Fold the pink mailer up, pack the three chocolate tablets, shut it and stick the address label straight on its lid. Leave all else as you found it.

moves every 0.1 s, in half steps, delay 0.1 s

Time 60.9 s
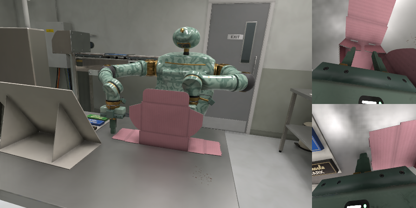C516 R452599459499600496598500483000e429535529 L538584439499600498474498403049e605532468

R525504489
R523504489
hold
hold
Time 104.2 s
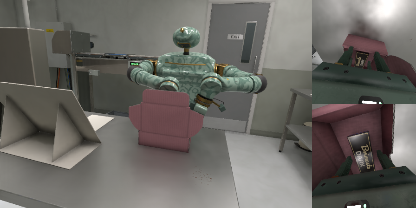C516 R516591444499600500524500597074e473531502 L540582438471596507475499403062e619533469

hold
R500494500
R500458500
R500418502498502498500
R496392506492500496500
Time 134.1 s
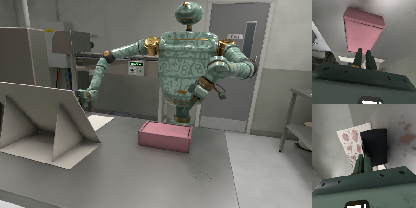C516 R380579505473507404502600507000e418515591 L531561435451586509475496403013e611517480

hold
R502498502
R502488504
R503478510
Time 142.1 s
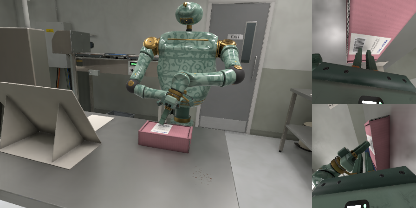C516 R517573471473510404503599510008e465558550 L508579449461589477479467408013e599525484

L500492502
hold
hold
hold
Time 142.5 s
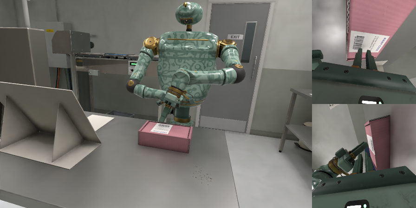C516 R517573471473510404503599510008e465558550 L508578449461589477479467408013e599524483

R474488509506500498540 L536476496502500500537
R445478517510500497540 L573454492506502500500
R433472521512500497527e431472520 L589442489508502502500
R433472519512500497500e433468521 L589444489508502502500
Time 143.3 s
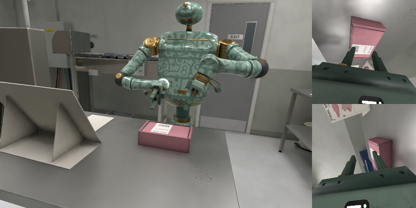C516 R496564477474526407507597525050e445549557 L536560445459590484478474406050e625516481

R461484512508500498500 L552466495506502500500
R486492503
L502498498
hold
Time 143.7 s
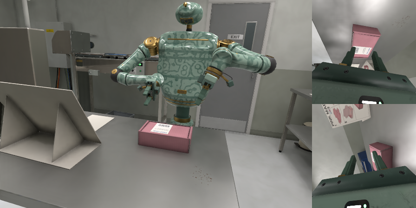C516 R489561479474531408508595530050e437543561 L545554444459590487478476405050e634512482

hold
R500500502
L500500502
R500502502
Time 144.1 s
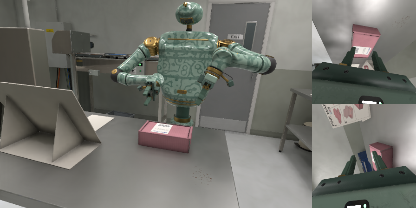C516 R489561479474531408508595529050e438543561 L546554444459590487478477405050e634512482

hold
hold
hold
hold
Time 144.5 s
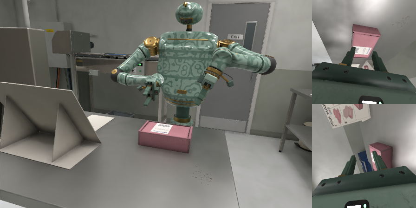C516 R489561479474531408508595529050e438543561 L546554444459590487478477405050e634512482

hold
hold
hold
hold
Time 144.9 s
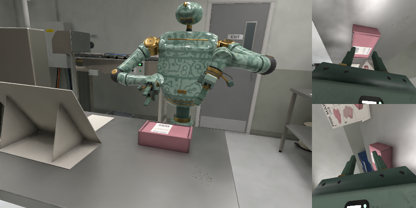C516 R489561479474531408508595529050e438543561 L545554444459590487478477405050e634512482

hold
hold
hold
hold
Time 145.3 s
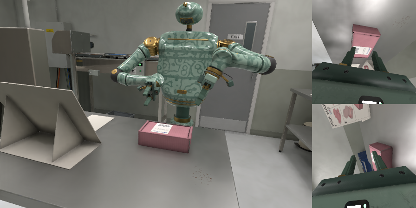C516 R489561479474531408508595529050e438543561 L546554444459590487478477405050e634512482

done
